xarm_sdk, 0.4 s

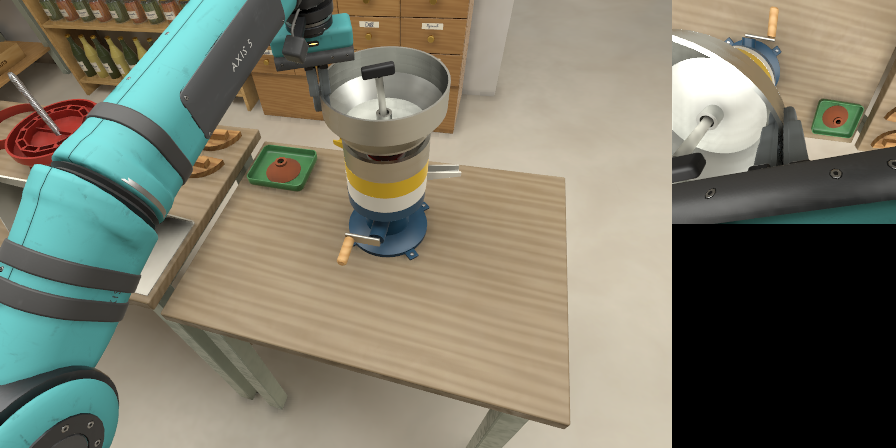R 810 -176 339, 0 1 -100, -26 97 1, 2. Camera 274 -343 721, 60 20 -78, 18 -98 -12
arm.set_servo_cartesian([809.7, -176.0, 339.4, 179.4, -0.1, -165.1])
arm.set_gripper_position(19)

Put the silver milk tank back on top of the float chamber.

arm.set_servo_cartesian([810.0, -176.5, 320.6, 180.4, -0.2, -165.1])
arm.set_gripper_position(0)
